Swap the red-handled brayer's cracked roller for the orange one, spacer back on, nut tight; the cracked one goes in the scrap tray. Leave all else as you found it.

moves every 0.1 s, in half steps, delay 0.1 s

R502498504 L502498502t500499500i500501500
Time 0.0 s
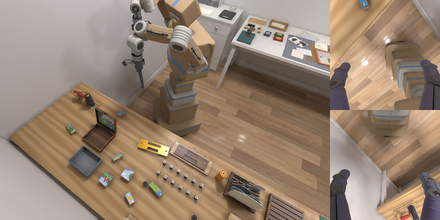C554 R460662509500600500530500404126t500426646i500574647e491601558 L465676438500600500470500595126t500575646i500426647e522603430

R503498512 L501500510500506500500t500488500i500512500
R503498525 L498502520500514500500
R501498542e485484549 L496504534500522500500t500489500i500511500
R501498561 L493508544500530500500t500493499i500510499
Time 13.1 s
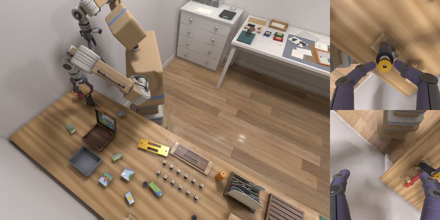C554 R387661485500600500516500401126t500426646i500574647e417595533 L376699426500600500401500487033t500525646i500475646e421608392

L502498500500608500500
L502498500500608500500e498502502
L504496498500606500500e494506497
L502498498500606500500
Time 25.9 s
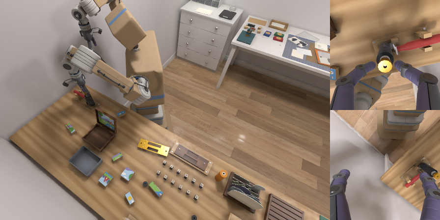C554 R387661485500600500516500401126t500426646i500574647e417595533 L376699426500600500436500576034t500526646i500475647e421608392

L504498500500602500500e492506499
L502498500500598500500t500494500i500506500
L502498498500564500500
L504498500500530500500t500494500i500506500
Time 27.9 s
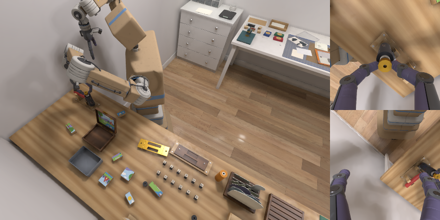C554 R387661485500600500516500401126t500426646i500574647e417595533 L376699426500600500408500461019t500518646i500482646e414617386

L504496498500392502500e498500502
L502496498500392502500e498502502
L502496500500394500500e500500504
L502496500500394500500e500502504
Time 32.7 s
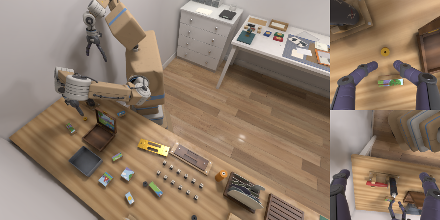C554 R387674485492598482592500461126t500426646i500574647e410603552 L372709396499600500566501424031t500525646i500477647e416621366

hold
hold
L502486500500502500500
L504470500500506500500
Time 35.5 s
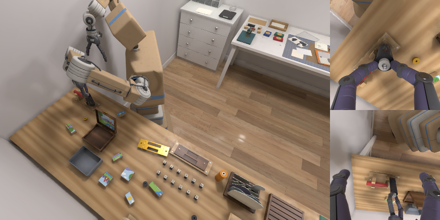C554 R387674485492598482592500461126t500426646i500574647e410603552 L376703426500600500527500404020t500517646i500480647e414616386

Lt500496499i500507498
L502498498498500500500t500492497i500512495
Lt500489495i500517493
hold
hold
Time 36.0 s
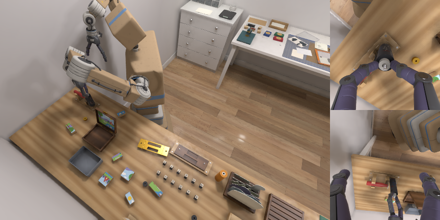C554 R387674485492598482592500461126t500426646i500574647e410603552 L376703426500600500527500404019t500517646i500481647e414616387

Lt500489496
L502496498
L502484498
L502470500
L504462500
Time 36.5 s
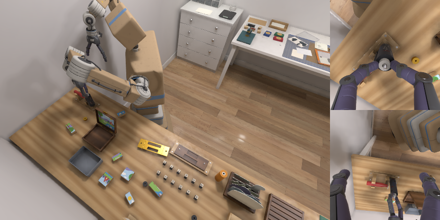C554 R387674485492598482592500461126t500426646i500574647e410603552 L376702425500600500527500404019t500517646i500481647e414616387

L504462500
L504476498
L502490498
hold
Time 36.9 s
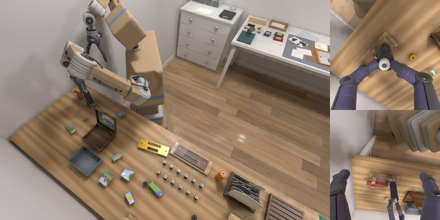C554 R387674485492598482592500461126t500426646i500574647e410603552 L376695426500600500527500404019t500517646i500481647e417613388

hold
L504486498500504500500
L512476497500510500500
L537474494500518502500e522476482
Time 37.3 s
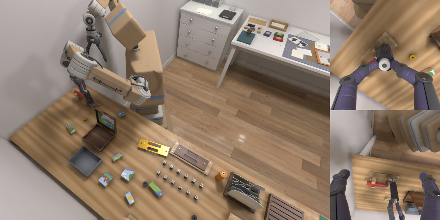C554 R387674485492598482592500461126t500426646i500574647e410603552 L376694425500600500526500403019t500517646i500481647e417612388

L568482489500526500500e530474461
L588498486500528500500e526484449
L594520484500528498500e518496446
L586544485500530498500
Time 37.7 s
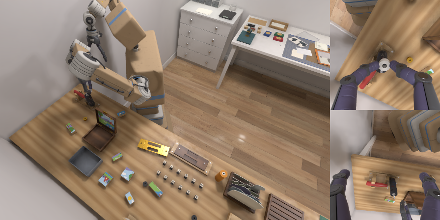C554 R387674485492598482592500461126t500426646i500574647e410603552 L389691424499600500509500400016t500516646i500483646e423608380

L572566488500532498500
L543584493500530498500
L518594498500528498500
L506598501500528498500e448554512
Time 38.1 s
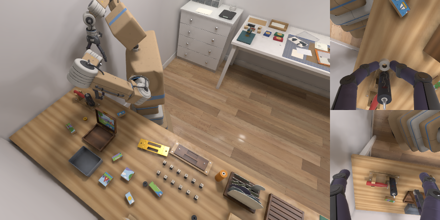C554 R387674485492598482592500461126t500426646i500574647e410603552 L403705421499600500486499401016t500516646i500483646e420612374

L504596498500526500500e452556517
L502576500502520502500e464548514
L502558500502516502500e473540511
L502536500
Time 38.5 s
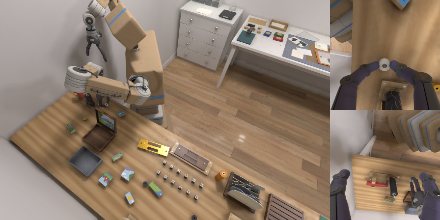C554 R387674485492598482592500461126t500426646i500574647e410603552 L403725421500600500468500405016t500516646i500483646e410623377

L502520498500504500500t500492497i500512496
L502508498t500497499i500504499
Lt500501500i500499500
L502500500t500503500i500497500
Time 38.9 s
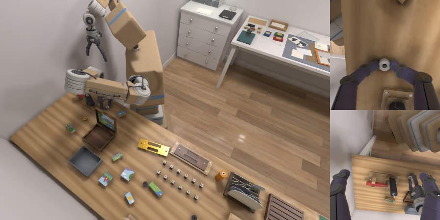C554 R387674485492598482592500461126t500426646i500574647e410603552 L404731421500600500464500407017t500516646i500483646e408627378

Lt500505500i500495500
Lt500509500i500492500
Lt500509501i500491501
Lt500509501i500491501
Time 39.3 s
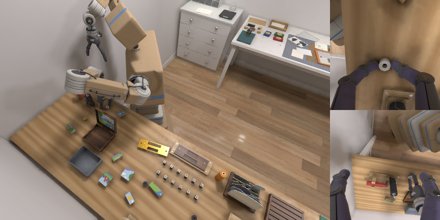C554 R387674485492598482592500461126t500426646i500574647e410603552 L404731421500600500464500407023t500520645i500480646e408627379

L502496498t500514501i500486501
L502484498502498502500t500518500i500481501
L502466498503498506500t500513500i500482500
L500438500505498513500t500502500i500495500
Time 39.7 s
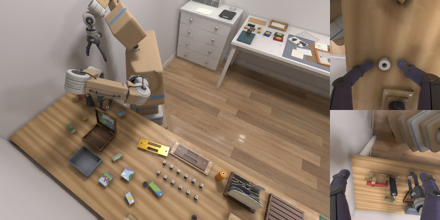C554 R386674485492598482592500461126t500426646i500574647e410603552 L403730421499600501464500407051t500535646i500467647e408627378

L492416501504500517500t500496500i500503500
L471408505506498519500i500506500e551442475
L451414507508498521500i500505500
L432424511508498521500
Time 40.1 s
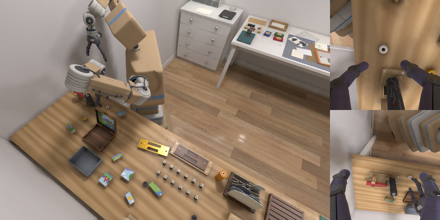C554 R387674485492598482592500461126t500426646i500574647e410603552 L400714422488599504465500406058t500537646i500462647e417616373

L422434512508498521500
L424444512506498519500
L434452511506500517500
L455466509505500513500
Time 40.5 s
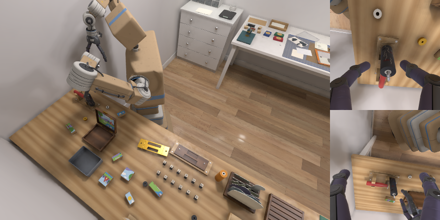C554 R386674485492598482592500461126t500426646i500574647e410603552 L384700424473596509467500406055t500536646i500465647e422611371

L475478503
L490488501502500504500
hold
hold
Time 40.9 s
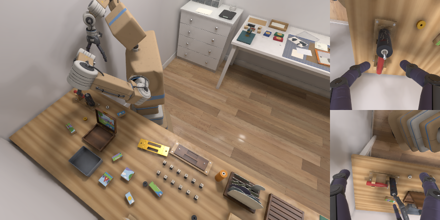C554 R387674485492598482592500461126t500426646i500574647e410603552 L376695425468594511467500406055t500536646i500465647e422611371

L504512500e495500508
L502528500e487508509
L502544500
L502556500
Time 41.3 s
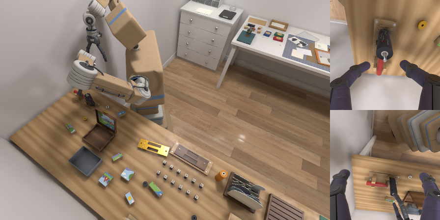C554 R387674485492598482592500461126t500426646i500574647e410603552 L376698425468594512467500406055t500536646i500465647e422611372

L502548498
L502532498t500494500i500506500
L502516500t500488500i500512500
Lt500491500i500508500
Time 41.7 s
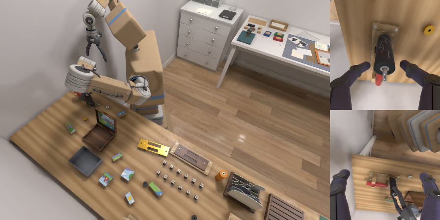C554 R386674485492598482592500461126t500426646i500574647e410603552 L376708425468594512467500406053t500535646i500465647e416617372

Lt500494499i500510498
Lt500497500i500504500
L502498498t500492498i500511497
Lt500485495i500520493
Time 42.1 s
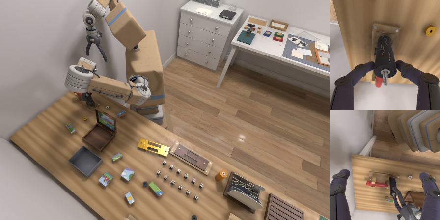C554 R387674485492598482592500461126t500426646i500574647e410603552 L376709426468594512467500406035t500526646i500475647e416617373

Lt500481493i500528489
Li500526490
L502494500i500527490
L502486500i500525490
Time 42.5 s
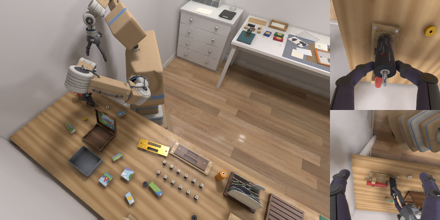C554 R387674485492598482592500461126t500426646i500574647e410603552 L376709425468594512467500406031t500524645i500476646e416617372

L502474500t500486496i500521493
L502452500t500492498i500512497
L504430500t500493498i500511497
L504412500t500491497i500513496e540460500
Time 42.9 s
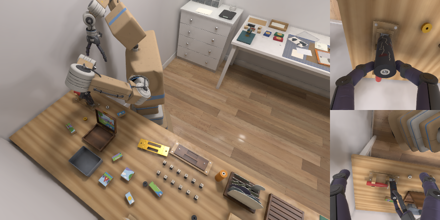C554 R387674485492598482592500461126t500426646i500574647e410603552 L376700426467594512467500406032t500525646i500476646e420613371

L502406500498500500500t500489497i500516495e544458505
L502400500t500487496i500518494e542462507
L502402500t500486495i500520493e537466508
L502410500t500485495i500522492e535470512
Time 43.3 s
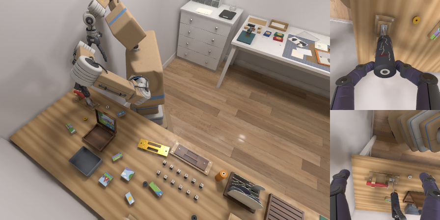C554 R387674485492598482592500461126t500426646i500574647e410603552 L376682425468594511467500406031t500524646i500476646e428606372

L502422500e528476515
L502444500e519484512
L502466500e511490509
L502484500
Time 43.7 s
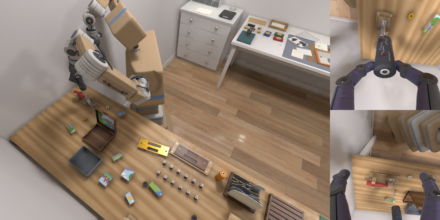C554 R387674485492598482592500461126t500426646i500574647e410603552 L376667425468594511467500406031t500524645i500476646e434600374

hold
hold
hold
hold
